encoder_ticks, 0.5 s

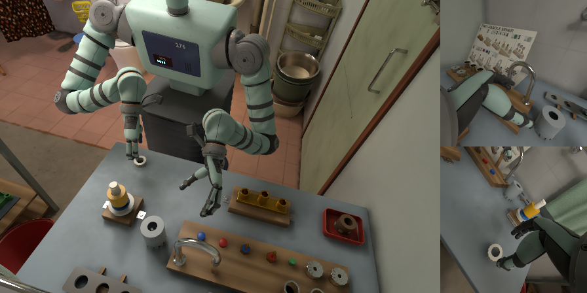R joints 52 25 -54 136 73 -142 119, 371 -10 75, 0 0 -100, 95 31 0, 56, tips 12 5 105, 18 73 105, 4 74 105. L joints 20 27 -8 139 29 -108 135, 506 237 142, 68 -42 -60, -52 -85 0, 77, tips 13 6 104, 18 -84 106, 3 -84 105. Torso joints 181. Base. Camera 788 353 689, -65 -15 -75, -32 94 9
2636,2329,1431,3592,2884,431,3399,56,12,5,105,18,73,105,4,74,105,2275,2353,1954,3628,2381,822,3582,77,13,6,104,18,-84,106,3,-84,105,181,0,0,2048

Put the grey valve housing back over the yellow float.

2633,2330,1430,3592,2878,436,3395,56,12,4,105,18,74,105,3,74,105,2281,2357,1867,3562,2302,927,3579,77,13,6,104,18,-85,106,3,-84,105,181,0,0,2048
